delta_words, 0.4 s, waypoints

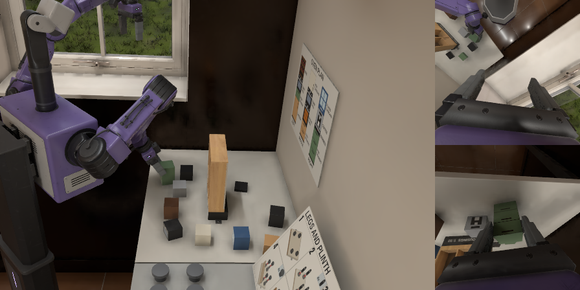R -183 998 1456, 47 87 15, -30 0 95, 60. L -319 504 1676, 0 100 0, -72 0 69, 94. Base. Camera 1069, 3 51 86, 100 -5 0

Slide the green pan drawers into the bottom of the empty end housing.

R right 1 up 17 near 3 cw 1 close 14 L right 0 B500500500
